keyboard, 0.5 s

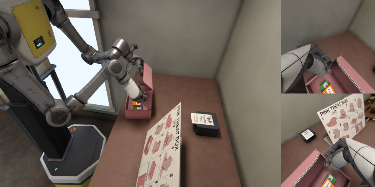R 11 584 667, 43 76 49, 36 35 -86, 6, tips 17 41 134, 26 64 137, 7 63 138, -12 54 131. L 16 583 878, 40 76 -51, -40 -35 -85, 7, tips 17 -41 135, 26 -64 136, 7 -63 138, -11 -54 131. Base. Camera 1551, -1 65 76, 100 1 0

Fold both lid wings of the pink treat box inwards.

R> a30 f16 k1 l9 x6 thumb 0 -1 1 index 0 -1 -1 middle -1 -1 0 ring -1 0 0 L> a29 f16 w2 l10 x7 thumb 0 1 0 middle 0 2 -2
